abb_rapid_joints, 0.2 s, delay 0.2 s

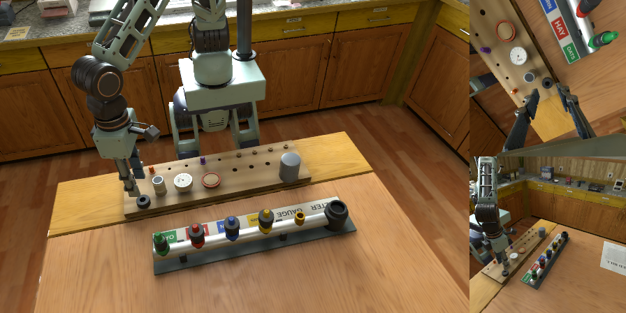R joints 5 30 -37 102 22 56 -127, 434 -266 114, 0 0 -100, 97 -24 0, 45. Torso joints 351. Base. Camera 976 -139 694, -69 15 -71, 23 97 -2
MoveAbsJ [4.8,29.9,-37.4,101.7,21.6,55.9,-127.1], vmax, fine, tool0;
g_MoveTo 44.8;
Set_torso [351.5];
Set_base [0.0,0.0,0.0];

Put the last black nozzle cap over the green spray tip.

MoveAbsJ [6.9,33.3,-34.7,104.0,24.1,50.2,-129.2], vmax, fine, tool0;
Set_base [-0.1,0.0,0.0];
